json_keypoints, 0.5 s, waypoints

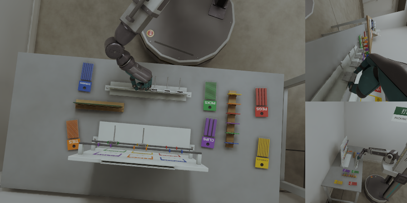R 598 -53 804, 63 18 -76, -27 96 0, 10, tips 15 25 122, 15 65 123, 6 36 86, -8 31 78, -18 32 70. Base. Camera 757 50 2066, -9 -3 -99, -34 94 0
{"arm": {"points": [522.8, -73.8, 894.6, 602.5, -67.3, 803.8, 594.4, -38.1, 803.8], "thumb": [14.9, 25.2, 122.0], "index": [15.4, 64.8, 122.6], "middle": [6.2, 36.3, 86.3], "ring": [-8.5, 31.4, 78.3], "little": [-18.0, 32.5, 69.9]}, "base": [0.0, 0.0, 0.000]}

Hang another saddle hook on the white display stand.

{"arm": {"points": [524.2, -73.5, 924.0, 602.5, -62.0, 833.3, 597.2, -42.8, 833.3], "thumb": [16.1, 42.6, 116.7], "index": [17.5, 48.8, 118.4], "middle": [6.3, 32.8, 79.4], "ring": [-8.4, 29.7, 71.7], "little": [-16.1, 30.4, 62.1]}, "base": [-0.3, 0.0, 0.000]}
